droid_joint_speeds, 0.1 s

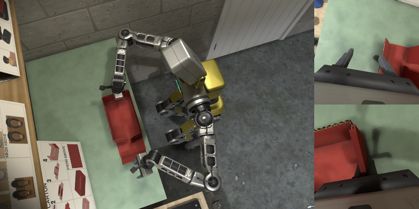R joints 85 40 -88 109 -106 85 70, 460 -134 20, 23 0 -97, 0 -100 0, 9. L joints 75 77 -68 121 -109 78 45, 452 326 82, 47 1 -88, 1 -100 -1, 75. Torso joints 309. Base. Camera 380 502 1464, -10 -33 -94, -95 31 -1

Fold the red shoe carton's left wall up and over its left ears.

[0.00, 0.00, 0.00, 0.00, 0.00, 0.00, 0.00, 0.93, -0.30, 0.21, -0.14, -0.12, -0.14, -0.48, -0.20, 0.31, 0.000, 0.000, 0.000, 0.00]
